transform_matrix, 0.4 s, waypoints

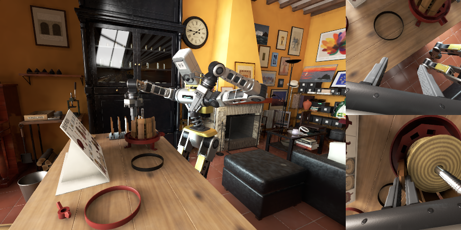R 547 -30 206, 0 0 -100, -96 -29 0, 10. L 404 332 306, 20 -43 -88, -91 -42 0, 62. Base. Camera 998 864 425, -64 -74 -20, -76 65 2
right matrix: 0.293 -0.956 0.003 0.547 -0.956 -0.293 0.000 -0.030 0.001 -0.003 -1.000 0.206; gripper: 0.010
left matrix: 0.375 -0.906 0.196 0.404 -0.799 -0.423 -0.427 0.332 0.470 0.004 -0.883 0.306; gripper: 0.062
base: 0.000 0.000 0.000

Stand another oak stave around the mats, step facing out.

right matrix: 0.296 -0.955 0.004 0.547 -0.955 -0.296 0.001 -0.030 0.000 -0.004 -1.000 0.196; gripper: 0.000
left matrix: 0.375 -0.906 0.196 0.403 -0.799 -0.423 -0.427 0.332 0.470 0.004 -0.883 0.306
